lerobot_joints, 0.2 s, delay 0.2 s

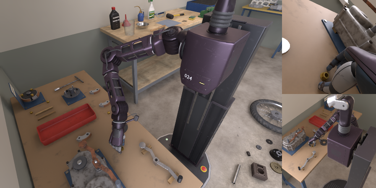R joints 64 54 -108 108 -155 30 -122, 430 -136 812, -3 5 -100, 83 56 0, 17, tips 12 19 104, 12 60 105, 5 37 58, -8 34 52, -18 33 47. Torso joints 724. Base. Camera 614 199 1490, -52 -54 -66, -72 70 -1
{"j1.pos": 63.6, "j2.pos": 53.6, "j3.pos": -108.2, "j4.pos": 107.8, "j5.pos": -154.8, "j6.pos": 29.8, "j7.pos": -122.1, "grip.pos": 21, "thumb_x.pos": 12.4, "thumb_y.pos": 18.8, "thumb_z.pos": 104.5, "index_x.pos": 12.4, "index_y.pos": 59.9, "index_z.pos": 105.1, "middle_x.pos": 5.1, "middle_y.pos": 36.9, "middle_z.pos": 57.7, "ring_x.pos": -7.9, "ring_y.pos": 34.2, "ring_z.pos": 52.3, "little_x.pos": -18.1, "little_y.pos": 33.3, "little_z.pos": 46.5, "t1.pos": 723.7, "forward.pos": 0.0, "left.pos": 0.0, "turn_left.pos": 0.0}

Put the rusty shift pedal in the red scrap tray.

{"j1.pos": 68.6, "j2.pos": 58.0, "j3.pos": -107.1, "j4.pos": 113.9, "j5.pos": -147.6, "j6.pos": 31.1, "j7.pos": -121.1, "grip.pos": 27, "thumb_x.pos": 12.2, "thumb_y.pos": 15.9, "thumb_z.pos": 104.5, "index_x.pos": 12.2, "index_y.pos": 63.9, "index_z.pos": 105.2, "middle_x.pos": 5.1, "middle_y.pos": 36.6, "middle_z.pos": 61.1, "ring_x.pos": -7.9, "ring_y.pos": 34.2, "ring_z.pos": 54.3, "little_x.pos": -17.8, "little_y.pos": 32.8, "little_z.pos": 47.9, "t1.pos": 723.7, "forward.pos": 0.1, "left.pos": 0.1, "turn_left.pos": 0.0}
